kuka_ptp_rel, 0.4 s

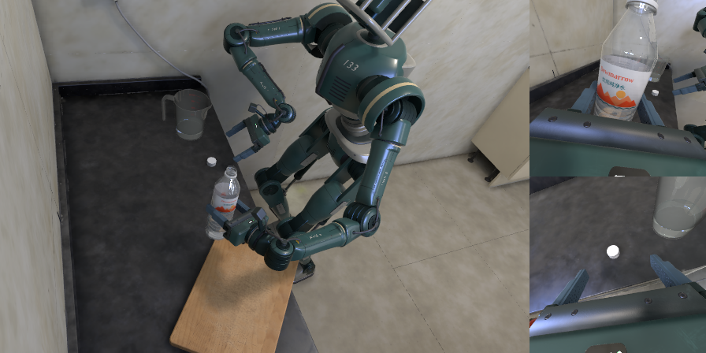R joints 82 9 -118 118 27 -97 -54, 407 -16 70, 75 -7 -66, -9 -100 1, 110. L joints 26 37 -1 72 -65 77 -89, 555 290 177, 41 -90 -10, -90 -39 -18, 64. Torso joints 381. Camera 817 872 999, -37 -58 -73, -92 35 19

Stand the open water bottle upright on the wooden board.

L: PTP_REL {A1 -2.00, A2 4.56, A3 5.80, A4 -8.73, A5 7.63, A6 6.45, A7 0.96}
L: GRIP(54.0)
